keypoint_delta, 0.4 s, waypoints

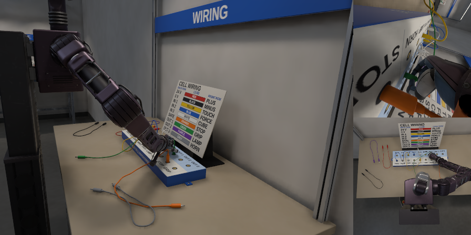R 10 419 1055, 79 46 41, -46 -1 89, 1, tips 12 30 89, 15 48 91, 6 38 53, -8 34 48, -18 34 43. Base. Camera 481, 1 25 97, 100 -3 0

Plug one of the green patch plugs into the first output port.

R499496500498501503502501495t505516491i504482489m500500500r500501499l500501499 B500500500
